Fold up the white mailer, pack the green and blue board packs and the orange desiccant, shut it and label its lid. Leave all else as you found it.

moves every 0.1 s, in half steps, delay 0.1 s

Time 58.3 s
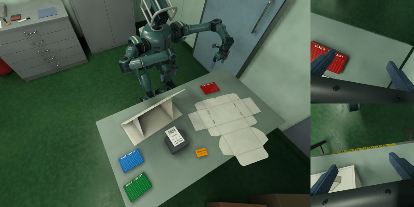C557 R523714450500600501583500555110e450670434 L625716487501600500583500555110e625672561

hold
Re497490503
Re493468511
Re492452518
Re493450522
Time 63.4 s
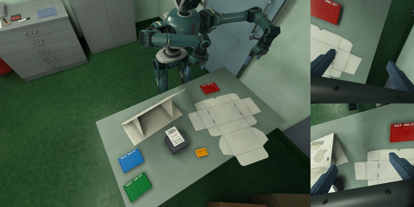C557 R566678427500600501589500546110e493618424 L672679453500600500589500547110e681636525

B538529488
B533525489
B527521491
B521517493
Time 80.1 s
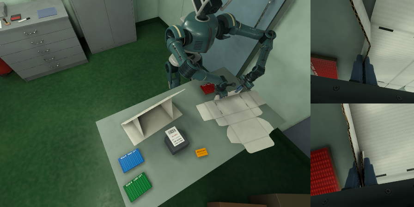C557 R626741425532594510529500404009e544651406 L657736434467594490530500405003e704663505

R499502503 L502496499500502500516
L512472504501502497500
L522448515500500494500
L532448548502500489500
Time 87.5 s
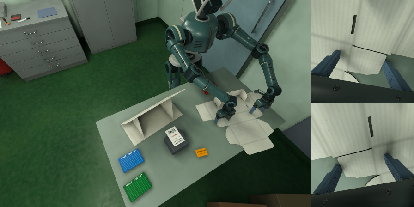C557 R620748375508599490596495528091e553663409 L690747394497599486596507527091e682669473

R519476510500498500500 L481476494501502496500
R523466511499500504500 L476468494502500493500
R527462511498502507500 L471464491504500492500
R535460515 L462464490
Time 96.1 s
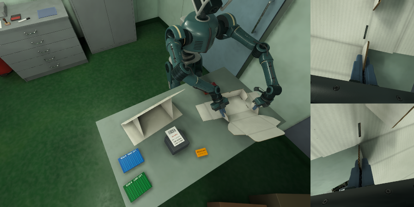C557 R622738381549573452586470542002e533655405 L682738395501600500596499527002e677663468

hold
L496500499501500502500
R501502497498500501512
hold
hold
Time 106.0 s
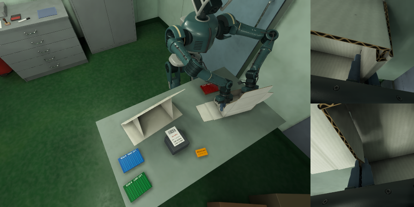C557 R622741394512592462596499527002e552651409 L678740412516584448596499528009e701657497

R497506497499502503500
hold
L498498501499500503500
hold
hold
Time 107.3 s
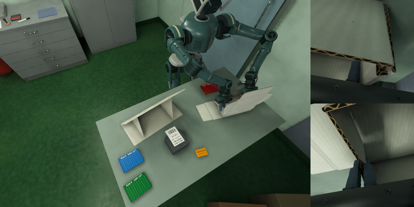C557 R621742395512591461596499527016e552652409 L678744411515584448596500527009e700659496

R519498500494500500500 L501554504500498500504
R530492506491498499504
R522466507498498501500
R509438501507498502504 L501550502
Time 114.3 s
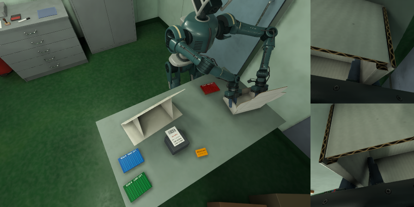C557 R644741403517583447596498528023e571656419 L699744418514586451596500527009e705659508

R495498498500500506490
R497500499500500506490
R497500499499500504491
R498502501499500504491
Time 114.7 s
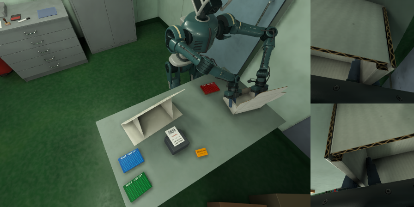C557 R643741403516584448596498528016e571656419 L699744418514586451596500528009e705659508

R500502500499500504492
R503502501501500502494
R503502501501500502494
R503502501501500502495
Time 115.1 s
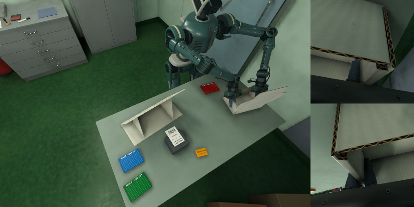C557 R643741402516583447596500528009e571655419 L700744418514586451596500528009e705658508

hold
R503500501
R503496501
R503494503
R503492503
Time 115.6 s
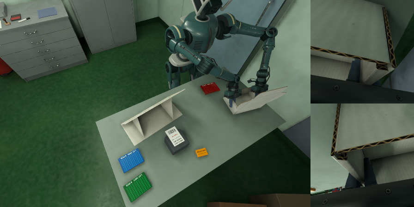C557 R643740402515583447596501528008e572655419 L700744418514586451596500528009e705658508

hold
hold
R503498501
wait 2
R486498496 L485502493
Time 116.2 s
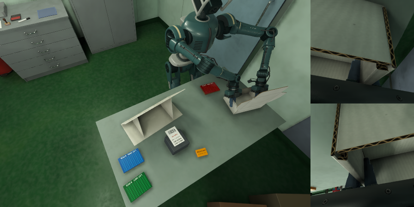C557 R643740403514583447596501527008e572655419 L700744418513586451596501527009e705658508

R469498492 L468502488
R452498485 L450500484e491500469
R443500484 L440500481e489504468
R438498482 L435498479e488506466
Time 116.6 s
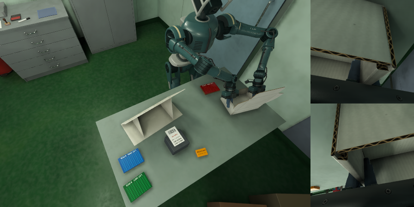C557 R633740400515583447596501528008e564652414 L690744415514586451596501528009e704659504

R437498484 L435498479
R437502484 L436500480499500498500
R438498482 L438496480
R448500487 L447498483
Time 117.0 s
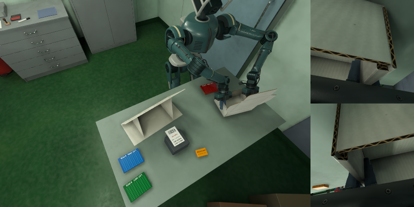C557 R620740396515583447596500528008e553649409 L676744411514586451596500528009e700660496

R461502491502500499504 L459498487
R479518495 L478506493495500498500
R493534498e492530494 L492510496491500499500
R498542501e496550495 L497514497491500499500
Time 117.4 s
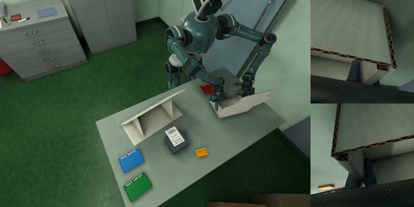C557 R614741394516583447596500528009e548650408 L671744410515586450596500528009e699662493

R498556501e499552496 L497524497
R498562501503500501504 L497534499
R500556500 L497544499
R499556498 L497548499
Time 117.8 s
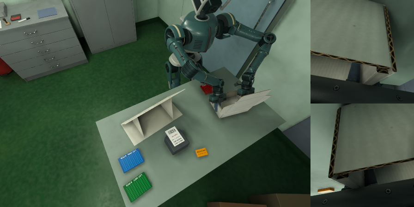C557 R614744395515585449596500528009e548654407 L671744410515585449596500528009e698662492

R499558496497500499510 L497552499496500499510
R504508492501500502500 L504508492503500501509
R503504490
hold
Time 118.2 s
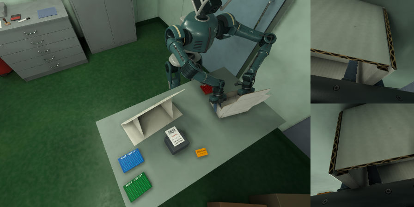C557 R615745394514587452596500528019e547654407 L671744409514587452596500528018e698662492

hold
R499506498495500498490
L503508501
R498508501
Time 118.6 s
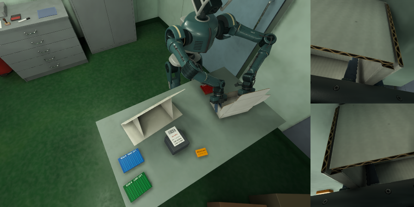C557 R615744394515586450596500528011e547654407 L671744408515586450596500528018e698662492

R498516501496500501507 L503516503497498497500
R494538502491502503500 L505534507494496494500
R488554502487504505516 L507552513494496489514
R484556503491508510500 L510556516500492487500
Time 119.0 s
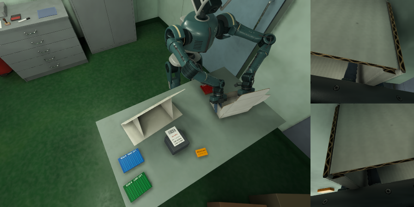C557 R615744393514584447596501527027e548654407 L672744408519583448595497530024e698663492

R480558503493510515500 L510556517502490487500
R504506494500500500500 L501506491498502505500
hold
R507502489490500495496 L505502490
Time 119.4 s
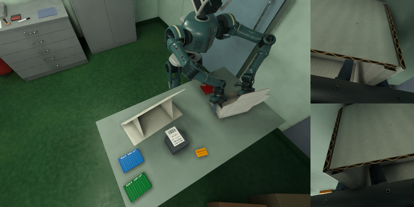C557 R615745393511586451597502526031e548654407 L672744407517585451596498529032e698663491

hold
hold
L503508501497500497500
R499508503493500498504 L501508504496502499500
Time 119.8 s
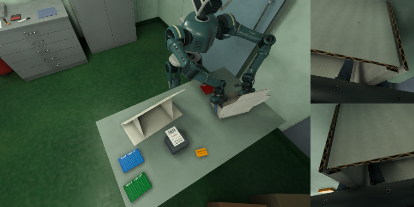C557 R615744393512585449597502526027e548654407 L672743407518584449595497530032e698663492

R497508510490500495500 L499508509494506502500
R495492517 L499492515496506501500
R495464515497500499500 L501462515e510474517
R491426516504500501504 L501426521505502502504e515448524
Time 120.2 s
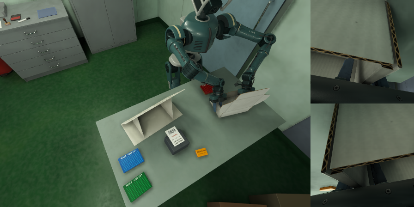C557 R614741395513583446597501526031e547652407 L672740409516583447596499527032e700661495

R482400532514500504500 L501402538514502504500
R462396541519498506504 L521404554517502505508
R438402535519494506500 L557418558514504504500
R418410525520494508504 L585436559511508502509e525468593
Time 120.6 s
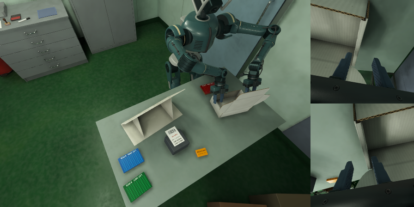C557 R606719402512589457596501528039e535637407 L677720419513588455597499525044e704650507

R408414522520494508500 L597442559511508502500e518478593
R406416521517492507505 L599446558509508501509e511488585
R403416520518492508500 L599446558509508501500
R403414520520492508504 L599446556509508501509
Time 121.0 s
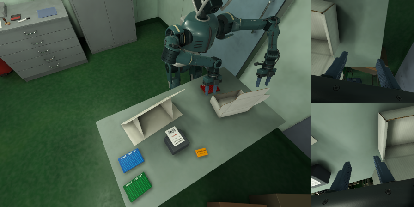C557 R586701406509595469594502533048e510627412 L698708432509591460598499519062e707647526

R404416522520494508500 L599446556509508501500
R404416522518494508505 L599446556508508499509
R404416522518492508500e406500551 L599446556508506499500
R413422518517492507500e421506547 L599446556509506501509
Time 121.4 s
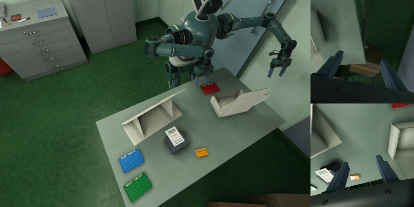C557 R566682411506598482592502539057e487626421 L719696444506594466599498514079e707647537

R427436515515494505500e441510538 L599446556509508501500
R450458509510496505500 L599446556508508499509
R478480504 L599446556508508499500
R496496499503500501503 L600446555508508499509e500478481
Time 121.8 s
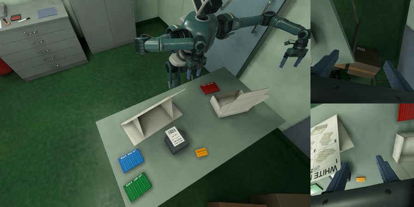C557 R555673413504599489591501542057e479628427 L741684456504596471600499508096e707646539

R500500500 L600446555508508499500e499470468
L590450551508506499505e498470458
L574460541508504499500e497472450
L552474526506504498500
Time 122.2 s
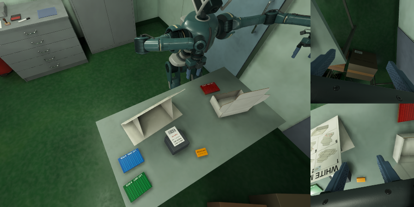C557 R555673413504599489591501542060e479628427 L759674467501597476600500503110e706640530

hold
hold
hold
L502500499
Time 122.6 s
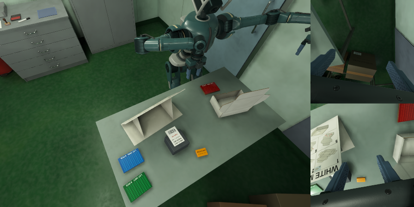C557 R555673413504599489591501542060e479628427 L762672469502597477600499502110e706639528

hold
hold
B500499499
B500497498
B500493495
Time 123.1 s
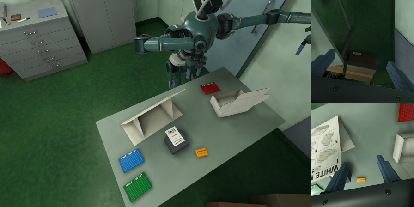C557 R555673413504599489591501541060e478628427 L762672468502597477600499502110e706639527

B499490492
B498486489
B498483487
B498479485
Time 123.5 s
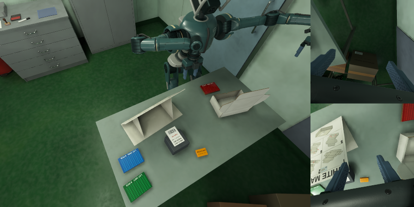C557 R548673412503599489592501539060e470628428 L756672462501597477600499499110e701639521

B498476482
B497473480
B496471478
B496469477
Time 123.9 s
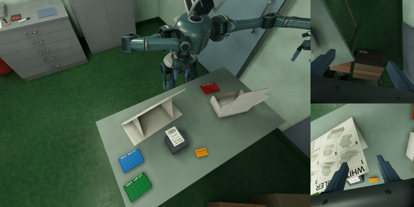C557 R532673410503599489594501534060e454628431 L743672448500597477600499494110e690639511

B496467475
B496465474
B496464472
B495463471
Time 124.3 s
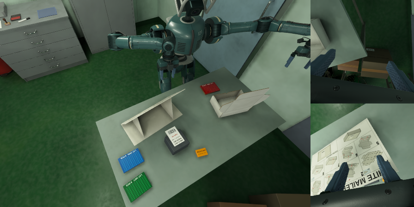C557 R510673409502599489596501527060e434628436 L723672431498597477599499486110e675639497

B495462471
R500500500 B495461471
B495460471
B495460470
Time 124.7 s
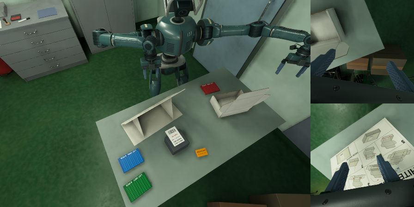C557 R484673411501599489598501518060e411628444 L699672414496597478597499477110e656639484

B495461471
B496463471
B496464472
B496465473
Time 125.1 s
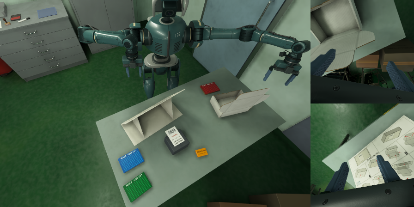C557 R459673414500599489600501509060e389628454 L673672398494597478595499469110e637639472

B496466475
B496468477
B496471478
B497474480
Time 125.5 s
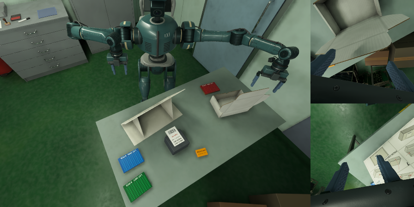C557 R438673419499599489600501502060e372628463 L650672387493597479592498462110e621639463

B498477482
B498479484
B498482487
B498486489
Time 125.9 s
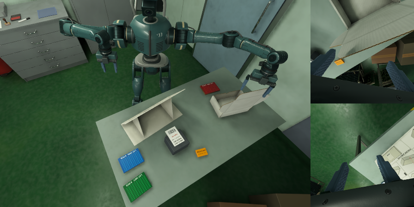C557 R424673423499599489600501497060e361628470 L634672380492597479590499457110e609639458

B499490492
B499493495
B500496497
B502497497
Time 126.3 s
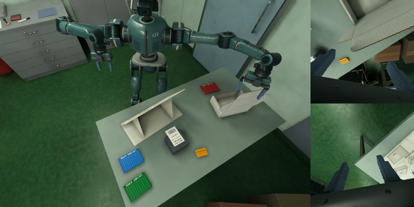C557 R418673425498599489600501495060e357628473 L627672378491597479589499455110e605639456

B508494492
B516489485
B524483476
B531477469
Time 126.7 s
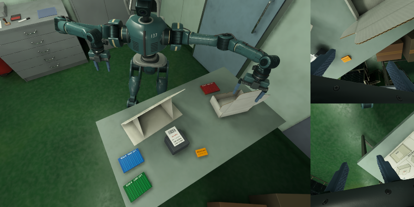C557 R412672423498599489600501491060e351628472 L620672369490597479588499453110e598639446

B536472463
B541468458
B545465453
B548462450
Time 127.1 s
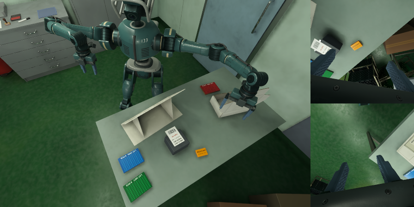C557 R389673416497599489598501480060e333628473 L589672339488597481582499443110e575639416

B550461449
B550461449
B549462449
B547464451
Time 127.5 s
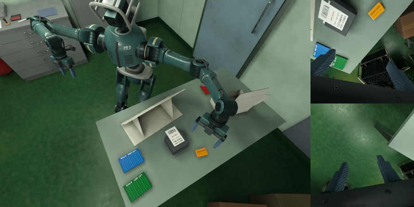C557 R357673411495599490594501465060e310628476 L543672304485597483572499431110e541639382

B543467455
B539470460
B534474465
B528479472
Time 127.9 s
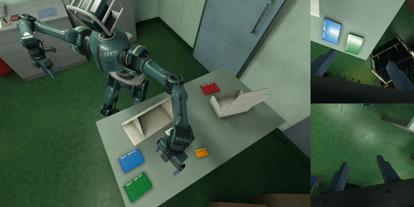C557 R330673412494599490588501453060e293628481 L501672281483597485562499422110e510639360

B520485479
B513491487
hold
hold
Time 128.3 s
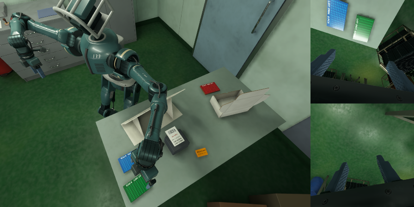C557 R318673413494599491586501448060e287628484 L481672273483597486558498419110e499639353

hold
hold
hold
L497530497
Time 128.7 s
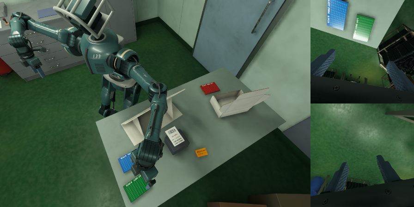C557 R319673413493599491586501448060e288628484 L482672273482597486558499419110e499639353

L496562495
L494592494502500499500
L491608493
L489616493502500499500
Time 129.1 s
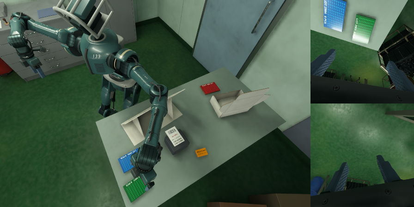C557 R319673413493599491586501448060e288628484 L481687272483598486558499418110e501645353

L491616493e495528491
L488616491
L491610493500502500500
L492596494502502499500
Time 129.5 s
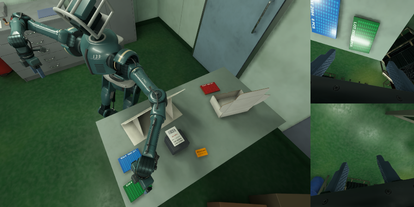C557 R319673413493599491586501448060e288628484 L479712271483598487558499418110e499652351

L494574494
L497540497
hold
L500500500
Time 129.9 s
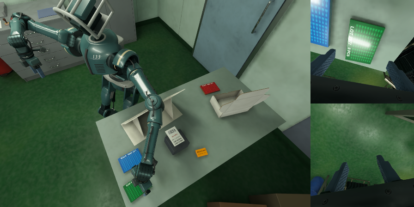C557 R319673413493599491586501448060e288628483 L478725270483598488557500418110e497656349

L500500500
R496504499500502500504 L500504500
R475518502501516496500 L506524504497500499500
R448534504502534493510 L510548509497500497500
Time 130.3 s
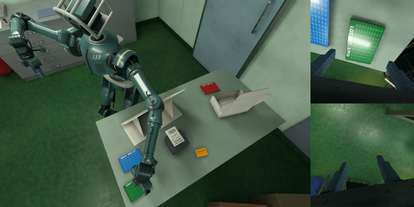C557 R318673413493599491585501447064e287630484 L478726270483598488557499418110e497657350

R421552505500550489500 L510572509497500497500
R405562506500562487507e493542539 L509582507495500498500
R398568507502566487500 L506572504
R398568507502566487507 L503552501
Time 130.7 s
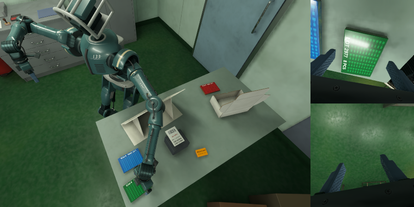C557 R301685414499600493558495418077e286638491 L480741272485598485557496418110e497662350

R398570505502566487500 L500532500
R398568505502566487507 L500516500500500500480
R399566504500566487500 L498506501
R399566504500566489507
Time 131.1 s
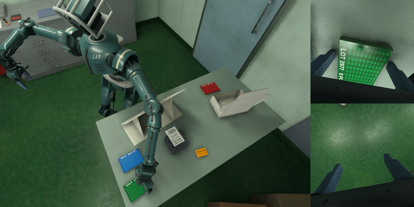C557 R279700415507600494512493401091e285645493 L480747272485598485557496418101e495665349

R399566502502566489500e495508480
R399566502502566487507e492506467 L501498497500500500492
R396566501500566487500e493506456 L501472497
R401564501500564487504e492514448 L500438500e522466509
